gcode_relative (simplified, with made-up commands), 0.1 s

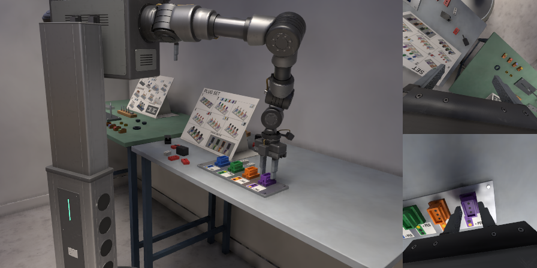R 213 -585 48, 0 0 -100, -40 -92 0, 38. L 524 60 424, 0 0 -100, 0 100 0, 110. Base. Camera -931 -902 503, 86 44 -26, 46 -89 2

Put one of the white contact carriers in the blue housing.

T1 G91 G1 X1.0 Y4.2 Z8.2
